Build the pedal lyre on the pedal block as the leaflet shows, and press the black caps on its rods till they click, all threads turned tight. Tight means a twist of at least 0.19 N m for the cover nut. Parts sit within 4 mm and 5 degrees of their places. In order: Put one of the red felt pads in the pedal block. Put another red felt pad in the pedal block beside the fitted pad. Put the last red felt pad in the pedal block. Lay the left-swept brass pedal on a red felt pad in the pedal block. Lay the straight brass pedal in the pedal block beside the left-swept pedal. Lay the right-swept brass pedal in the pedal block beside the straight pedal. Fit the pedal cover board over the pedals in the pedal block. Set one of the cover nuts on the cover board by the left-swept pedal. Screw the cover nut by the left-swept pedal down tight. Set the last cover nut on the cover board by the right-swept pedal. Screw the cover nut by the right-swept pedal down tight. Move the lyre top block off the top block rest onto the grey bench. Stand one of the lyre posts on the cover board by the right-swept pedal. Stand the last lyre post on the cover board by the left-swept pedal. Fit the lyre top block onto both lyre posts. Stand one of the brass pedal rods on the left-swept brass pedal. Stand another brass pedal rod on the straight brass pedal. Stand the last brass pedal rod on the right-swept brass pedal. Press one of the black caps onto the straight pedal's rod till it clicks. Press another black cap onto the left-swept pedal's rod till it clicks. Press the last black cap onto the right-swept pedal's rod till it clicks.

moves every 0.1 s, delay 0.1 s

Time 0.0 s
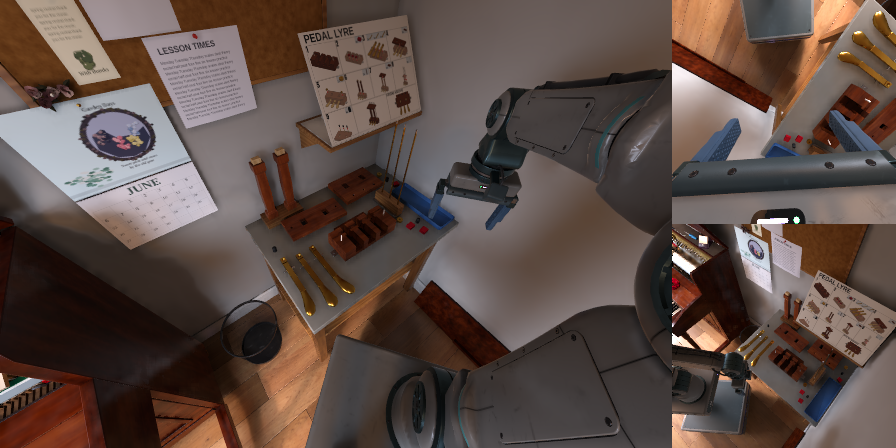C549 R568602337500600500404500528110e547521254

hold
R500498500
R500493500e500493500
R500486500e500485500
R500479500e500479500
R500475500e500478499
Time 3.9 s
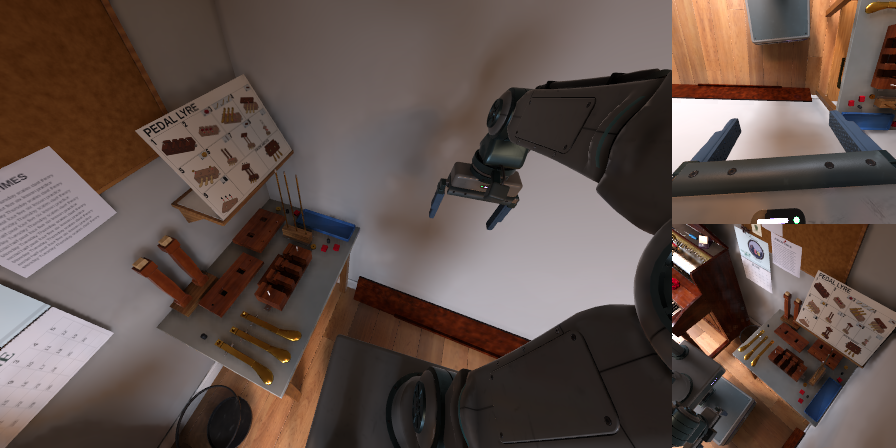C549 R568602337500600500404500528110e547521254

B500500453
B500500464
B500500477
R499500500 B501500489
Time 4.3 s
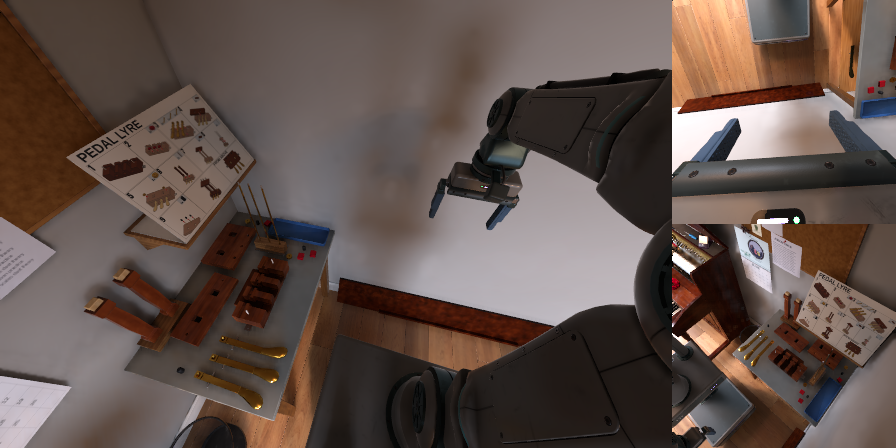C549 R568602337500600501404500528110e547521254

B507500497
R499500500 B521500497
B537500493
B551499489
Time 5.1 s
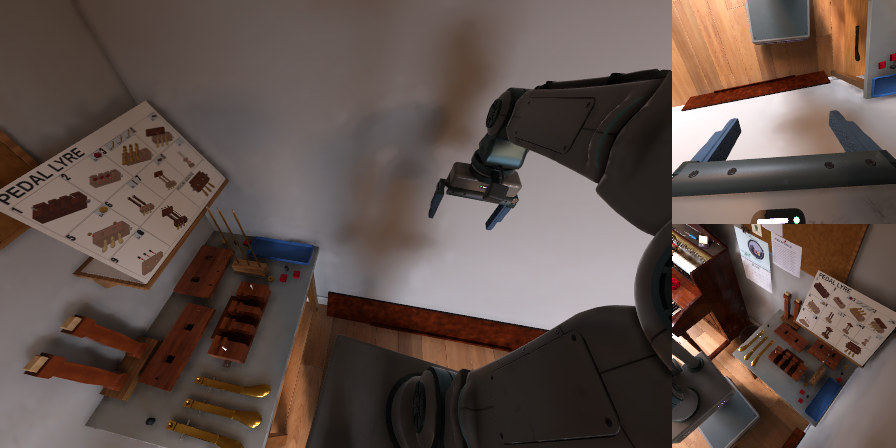C549 R568602337500600500404500528110e547521256

B526500495
hold
B501500503
B500500511
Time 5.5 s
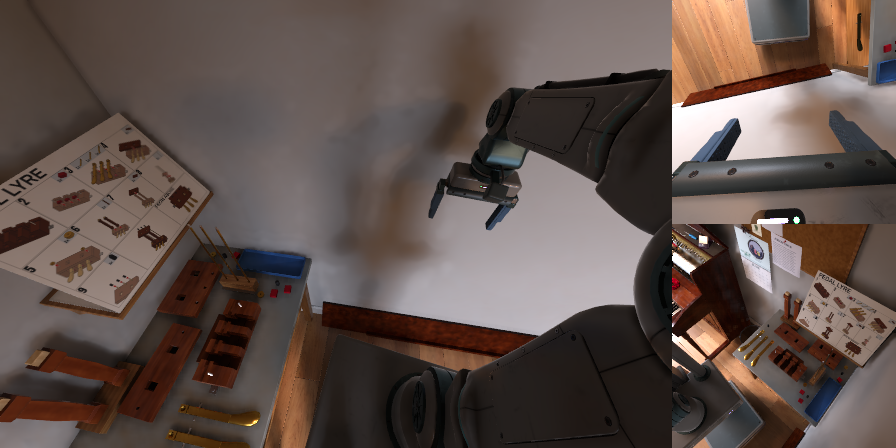C550 R568602337500600500404500528110e547521253

B503500520
B505500527
R499500501 B506500533
B508500539
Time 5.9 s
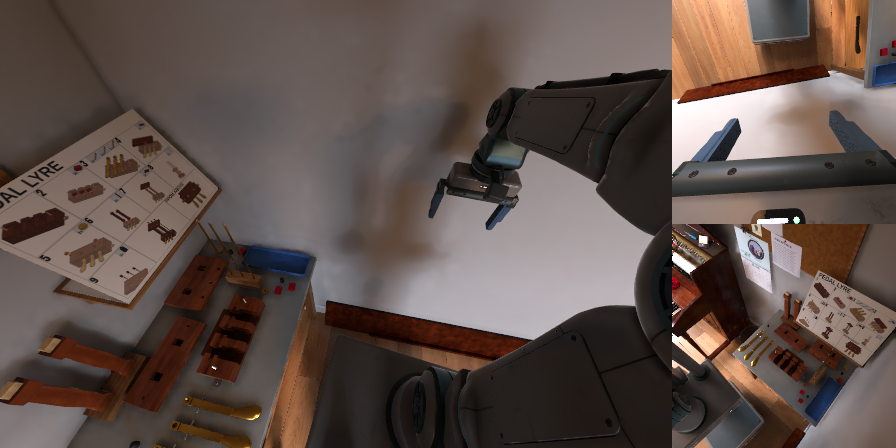C549 R568602337500600500404500528110e547521254

B509500546
B510500552
B511500557
B512501562
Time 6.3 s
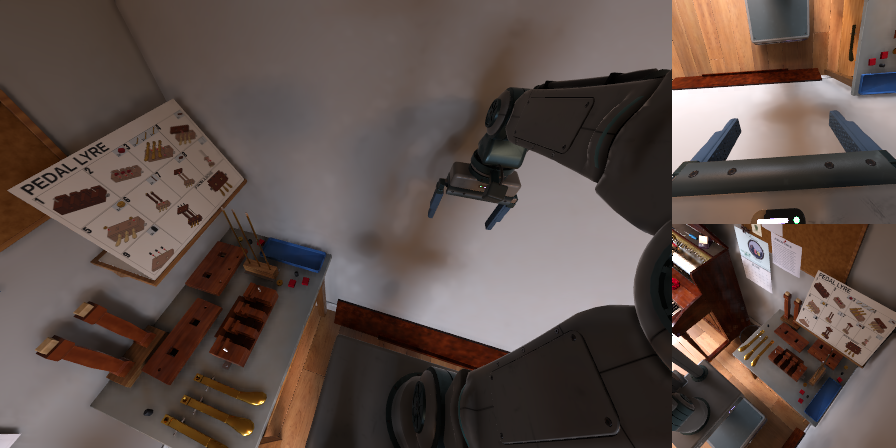C549 R568602337500600500404500528110e547521255

B513501568
B514501573
B515501576
R499500500 B515501580
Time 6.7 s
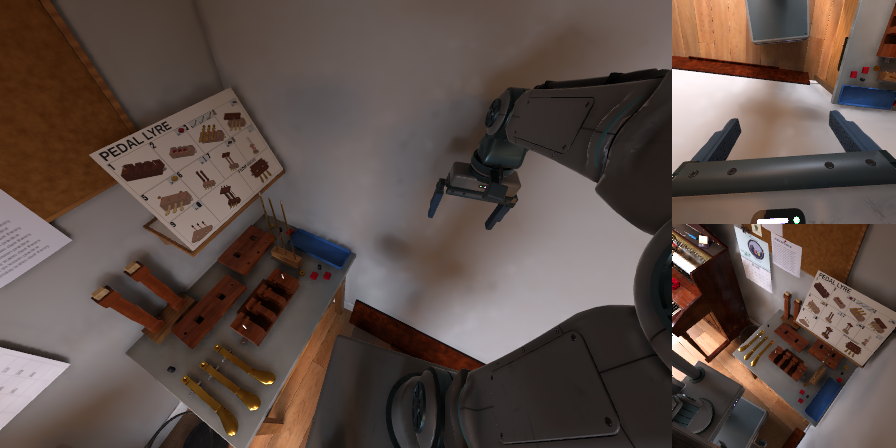C549 R568602337500600501404500528110e547521255

B516501583
B516501586
B517501588
B517502591
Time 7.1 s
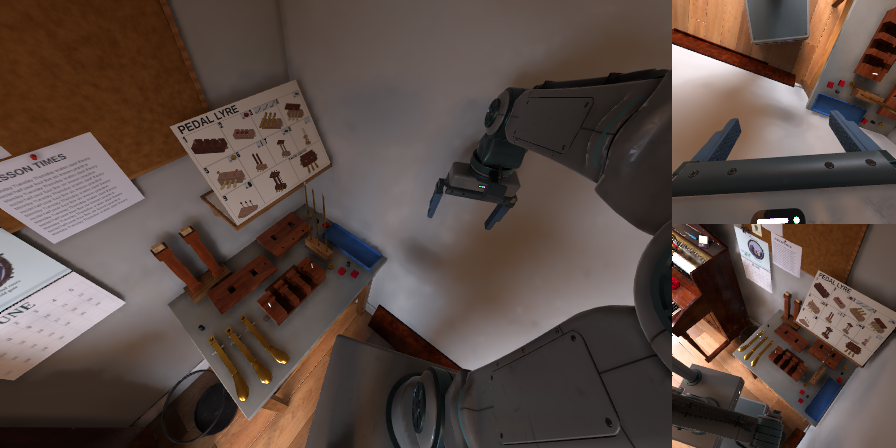C549 R567602337500600501404500528110e547521254

B517502592
B517502592
B517502590
B518502589
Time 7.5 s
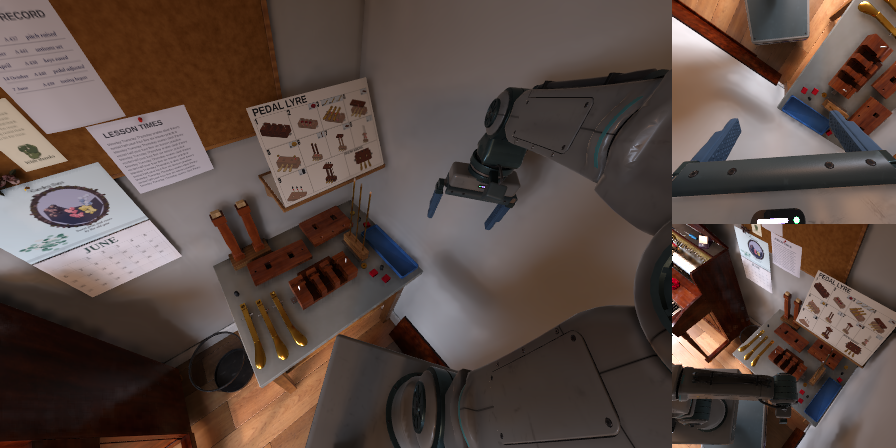C549 R567602337500600500404500528110e547521254

B517502588
B517502585
B516502583
B515502580
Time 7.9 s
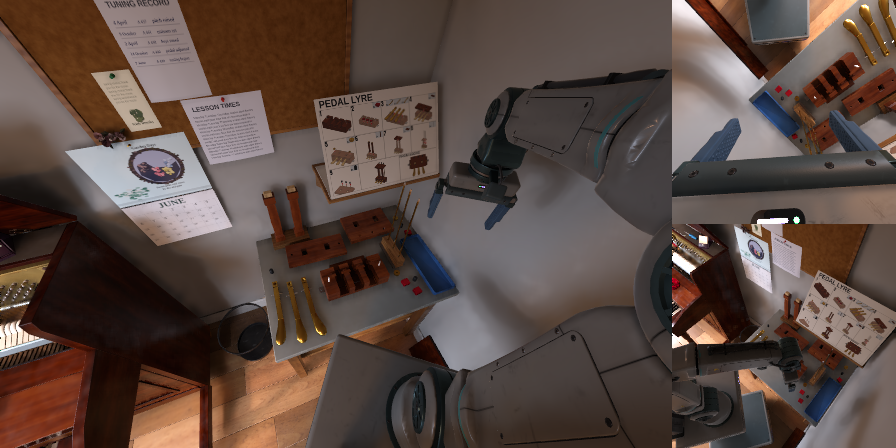C549 R567602337500600500404500528110e547521254

B514502576
B514501572
B514501568
R501500500 B512501564
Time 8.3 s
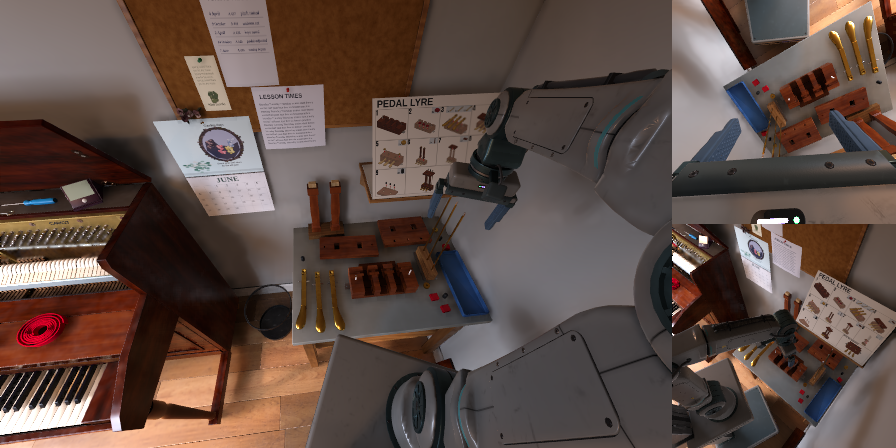C549 R567602337500600500404500528110e547521254

B511501559
B510501553
B509501547
B508501541
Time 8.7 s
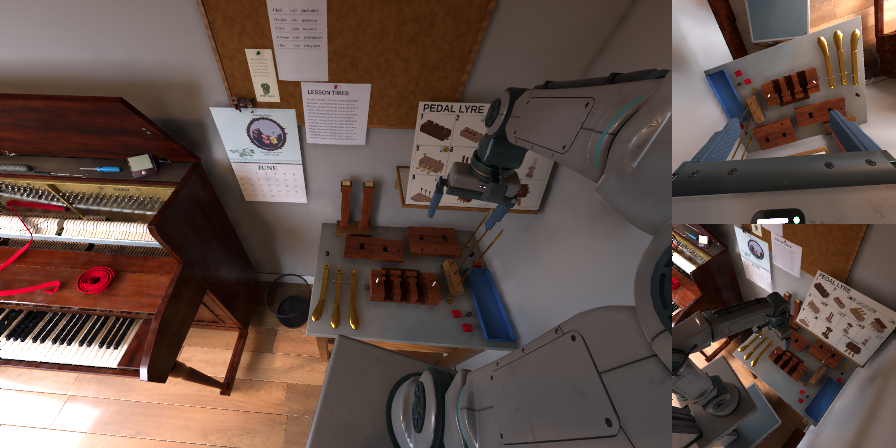C549 R568602337500600501404500528110e547521254

B506501534
B505501528
R501500500 B504501521
B503501514
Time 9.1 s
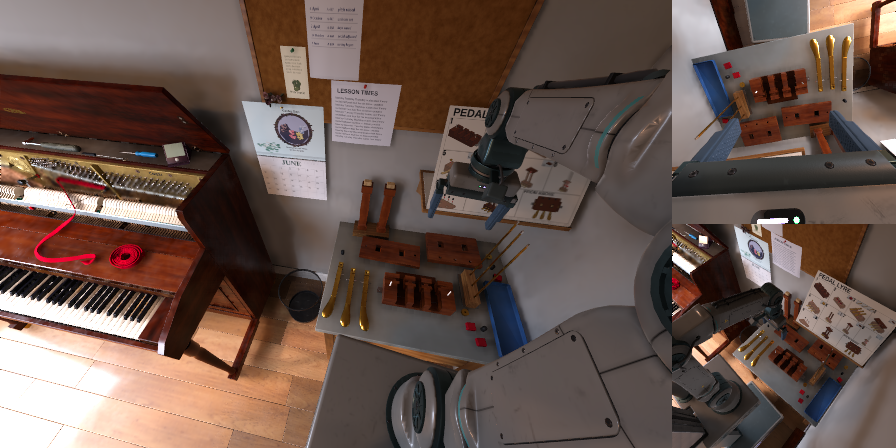C549 R568602337500600500404500528110e547521254

R501500500 B501501507
hold
hold
hold
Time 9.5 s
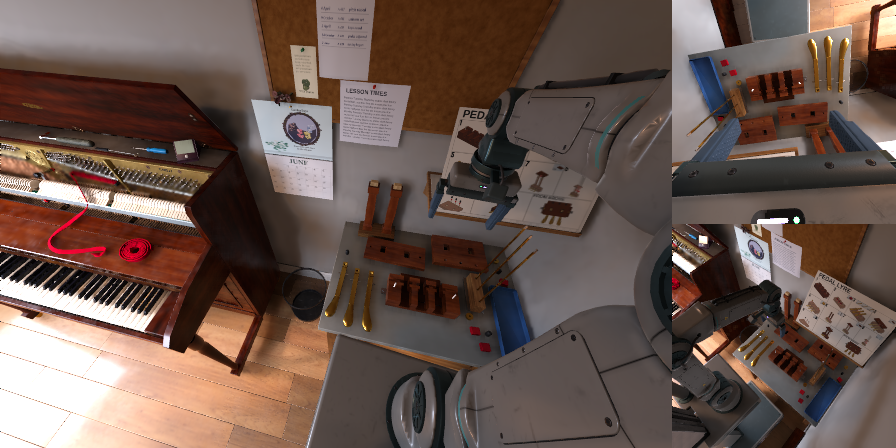C549 R568602337500600500404500528110e547521254

hold
R504508498500503500500 B500500500
R509518496500506501500
R516531494500511501500
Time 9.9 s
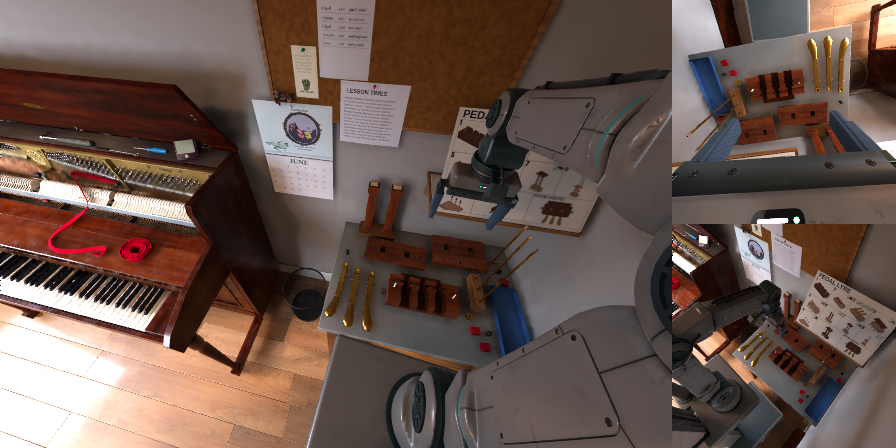C549 R568603337500600501404500529110e547521254

R521539493500514501497
R523545490500517501500
R524547488500518501493
R524548487500518501500
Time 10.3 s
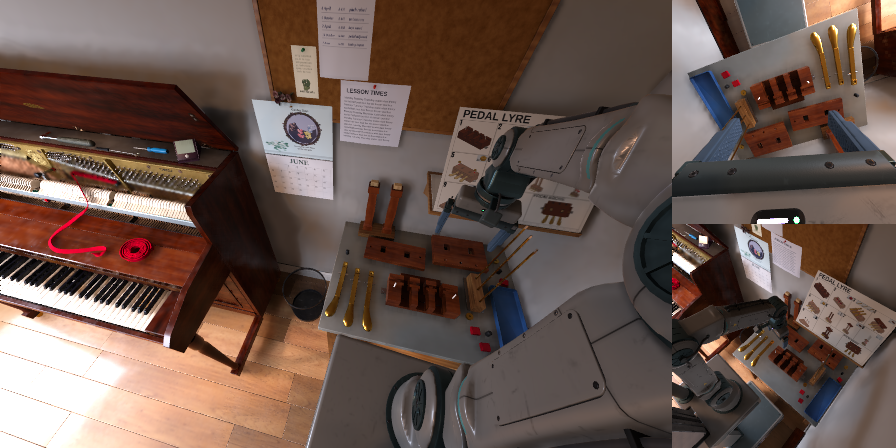C549 R576618334498600501411498546107e549521259

R523547487500518500492
R522547487500518500500
R522546487500518500493
R523546487500518500500
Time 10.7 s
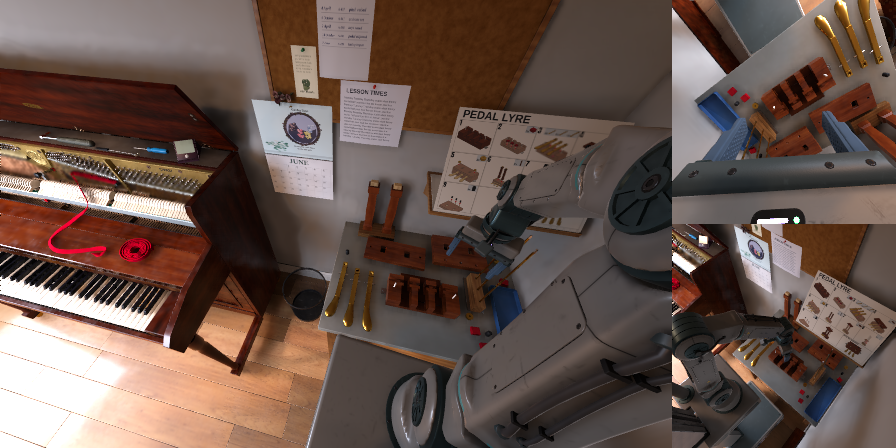C549 R586638329497600501426498568092e554523269

R523546487500519500492
R522547487500519500500
R523546487501518500492
R523547488501518500500
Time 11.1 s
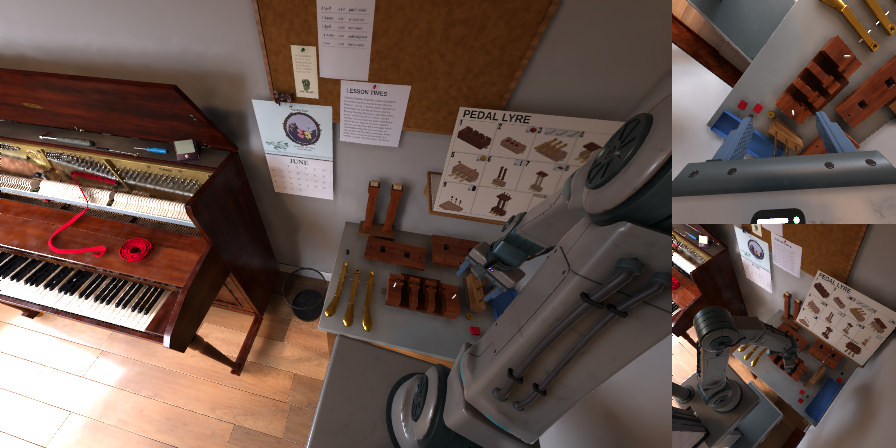C549 R595657323497600501447497585077e564528282

R524547489500518500491
R524547491499518500500
R525547492500518499490
R525548493500517499500
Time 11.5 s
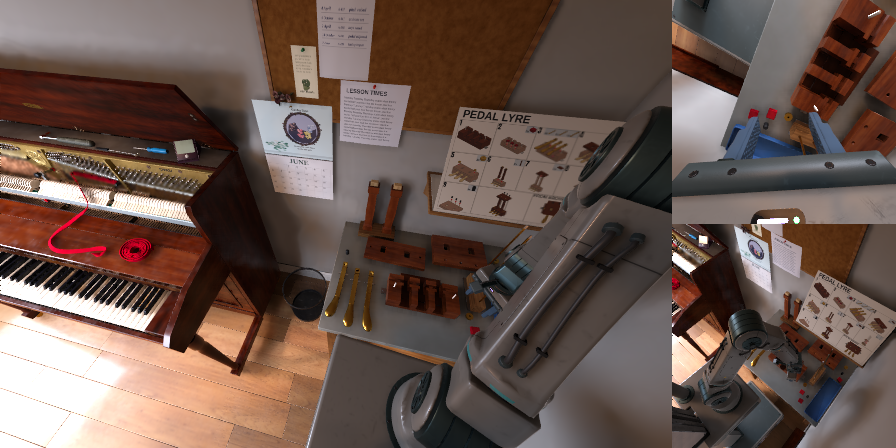C549 R605677319497600502471497596060e579538295

R526548495499517499490
R526547497499516499500
R526547498499515499500
R525546499499514499500
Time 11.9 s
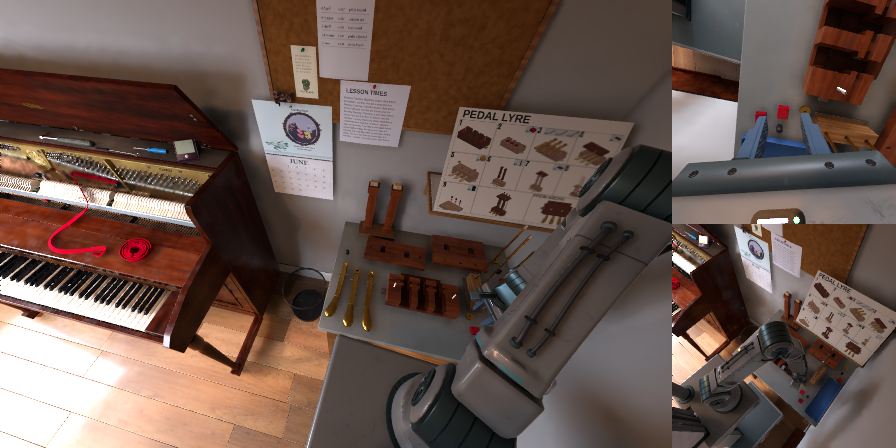C549 R616697317499600501495499600040e596553303

R522543501499512499500
R515534502500509499500
R509523501500505499500
R504511500
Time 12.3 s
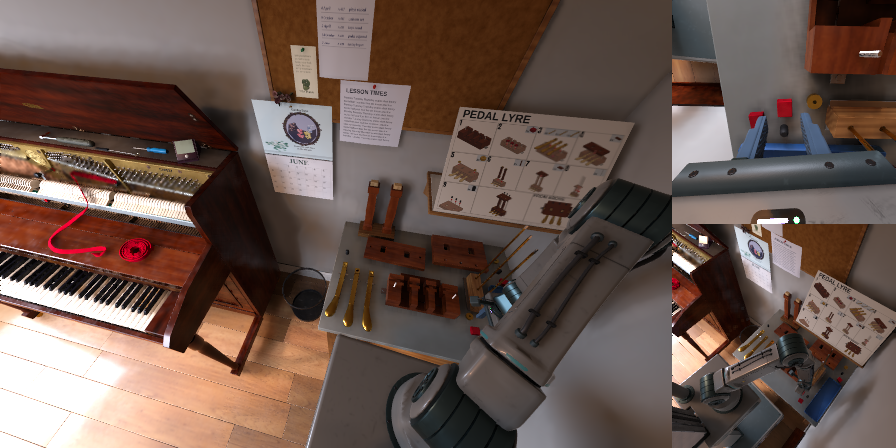C549 R624714317500600500512500599040e607570308

hold
hold
hold
R501509500
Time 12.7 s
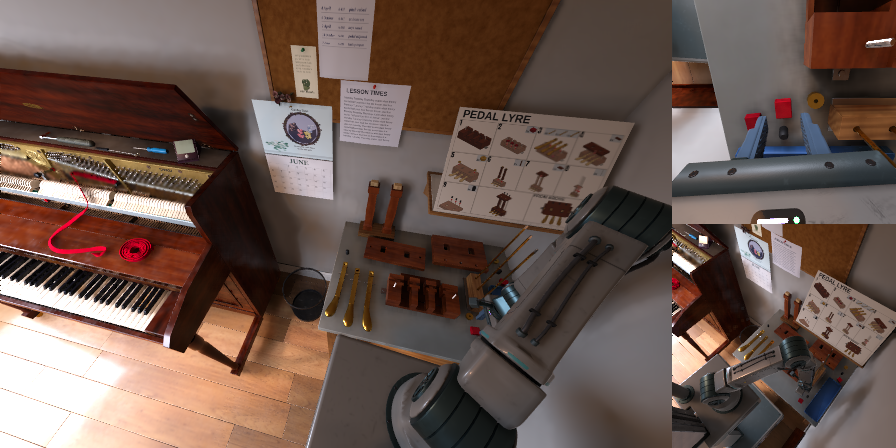C549 R626717317500600500514500599040e609572308

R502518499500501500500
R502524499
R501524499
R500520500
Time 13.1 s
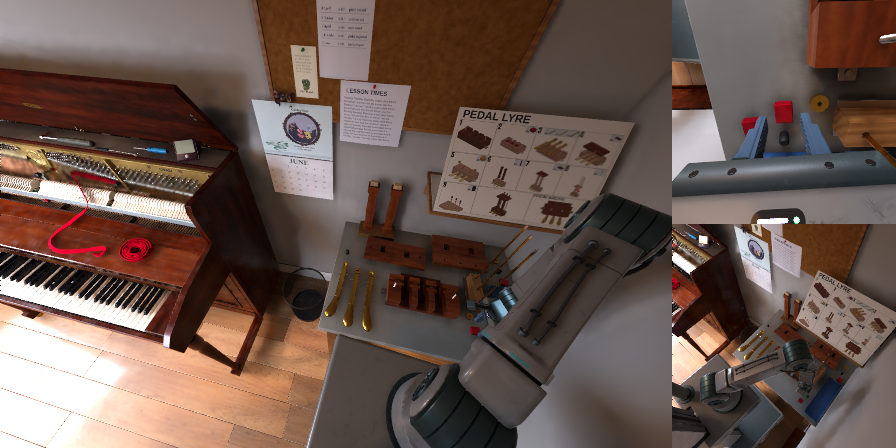C549 R626723317500600500514500599040e612578309

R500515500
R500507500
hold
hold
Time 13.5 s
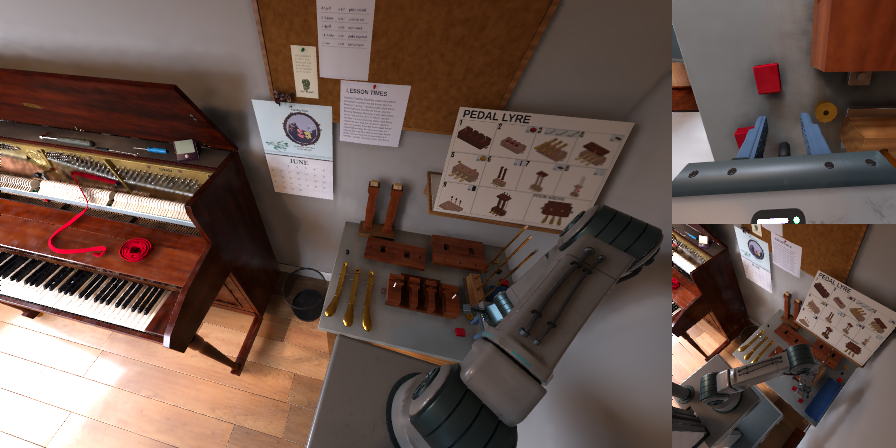C549 R626730316500600500514500599040e614584309

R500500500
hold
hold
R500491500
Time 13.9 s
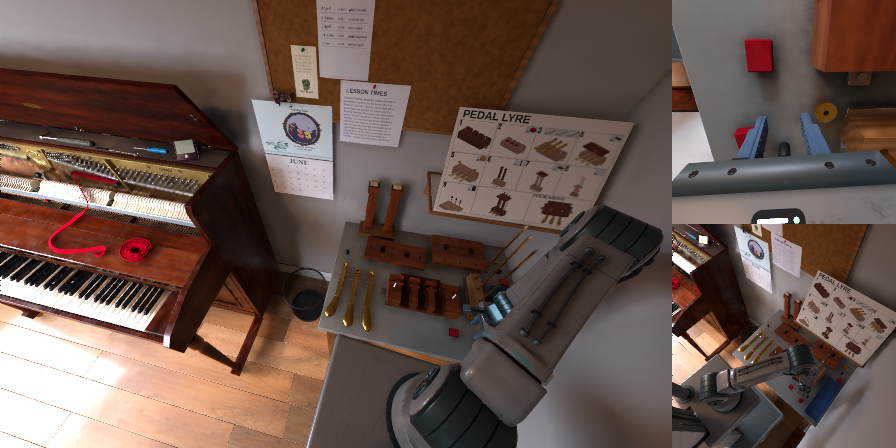C549 R626730316500600500514500599040e615584309

R500481500
R496473500
R489472499
R475476497500499500500
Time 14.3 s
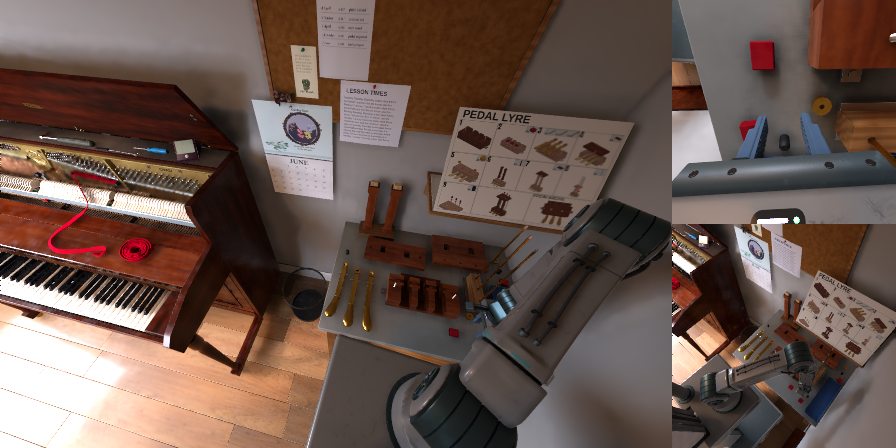C549 R626723317500600500514500599040e612578309

R463483496500497500500
R467494497
R479503500500498501500
R491506500
